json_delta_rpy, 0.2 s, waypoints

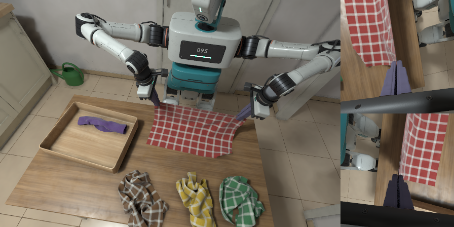R 348 -174 165, -14 24 -96, 99 -4 -16, 2. L 363 218 166, -16 -16 -98, -99 3 15, 2. Base. Camera 869 -77 800, -59 -3 -80, -14 99 6

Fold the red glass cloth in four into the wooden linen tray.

{"right": {"position": {"x": 21.9, "y": -2.2, "z": 24.1}, "rotation": {"roll": -1.1, "pitch": -1.7, "yaw": 0.5}, "grip": 0.00}, "left": {"position": {"x": 22.4, "y": -1.5, "z": 24.0}, "rotation": {"roll": -0.4, "pitch": -1.5, "yaw": 0.5}, "grip": 0.00}}
